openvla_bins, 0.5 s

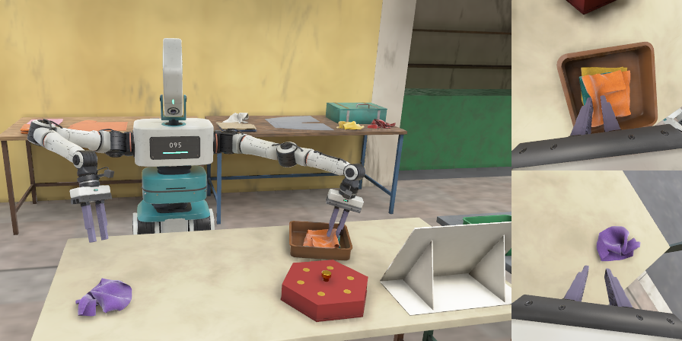R -511 217 1503, 19 98 -7, -48 3 -88, 39. L 295 242 1767, -25 92 31, -96 -28 3, 19. Base. Camera 1606, 4 -95 -30

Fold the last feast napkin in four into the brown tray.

128 128 128 128 128 128 78 131 114 124 127 131 117 49 128 128 128
